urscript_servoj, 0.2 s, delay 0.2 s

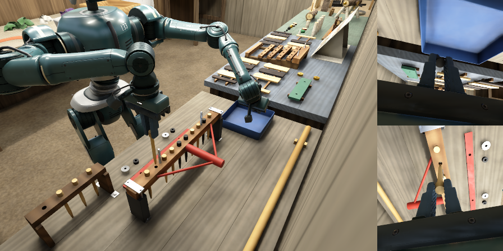R joints 106 31 -96 82 -77 93 -48, 520 -147 285, 1 1 -100, -99 -17 -1, 14. L joints 90 29 -116 62 72 -95 -46, 559 377 121, -10 64 -76, -99 -17 -1, 14. Torso joints 382. Base. Camera 953 -438 702, -56 56 -61, 71 70 -1
servoj([1.8439, 0.5357, -1.6807, 1.4381, -1.3439, 1.6246, -0.8436]) # right
rq_move(222) # right
servoj([1.5733, 0.5125, -2.0183, 1.0773, 1.2651, -1.6611, -0.7954]) # left
rq_move(222) # left
set_torso([0.382])
set_base([0.000, 0.000, 0.0000])

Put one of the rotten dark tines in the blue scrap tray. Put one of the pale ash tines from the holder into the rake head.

servoj([1.8145, 0.5383, -1.6917, 1.4524, -1.3656, 1.5931, -0.8357]) # right
rq_move(255) # right
servoj([1.5187, 0.4895, -2.0161, 1.0320, 1.2497, -1.6242, -0.7872]) # left
rq_move(255) # left
set_base([0.000, 0.000, -0.0002])
